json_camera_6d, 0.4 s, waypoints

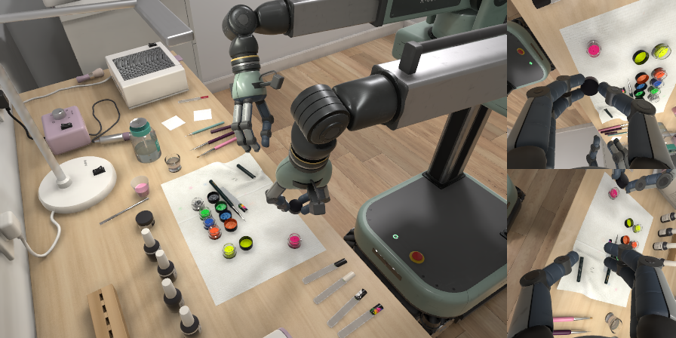R 10 -57 785, 16 97 16, -56 22 -80, 35, tips 0 -27 146, 12 25 147, -12 26 147. L 77 66 681, -4 56 83, -99 10 -11, 18, tips 0 17 145, 12 -17 146, -12 -18 146. Camera 602, -6 -72 -69
{"right": {"position": [0.010, -0.057, 0.785], "rotation": [0.815, -0.038, -0.579, -0.557, 0.223, -0.800], "gripper": 0.035, "thumb": [0.000, -0.027, 0.146], "index": [0.012, 0.025, 0.147], "middle": [-0.012, 0.026, 0.147]}, "left": {"position": [0.077, 0.066, 0.681], "rotation": [0.143, 0.824, -0.549, -0.989, 0.097, -0.112], "gripper": 0.018, "thumb": [0.000, 0.017, 0.145], "index": [0.012, -0.017, 0.146], "middle": [-0.012, -0.018, 0.146]}}

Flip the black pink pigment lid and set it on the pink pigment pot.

{"right": {"position": [-0.042, -0.048, 0.809], "rotation": [0.622, 0.457, -0.636, -0.778, 0.263, -0.571], "gripper": 0.035, "thumb": [0.000, -0.028, 0.146], "index": [0.012, 0.026, 0.147], "middle": [-0.012, 0.026, 0.147]}, "left": {"position": [0.070, 0.086, 0.695], "rotation": [0.098, 0.686, -0.721, -0.994, 0.106, -0.035], "gripper": 0.004, "thumb": [0.000, 0.008, 0.142], "index": [0.012, -0.010, 0.144], "middle": [-0.012, -0.010, 0.143]}}
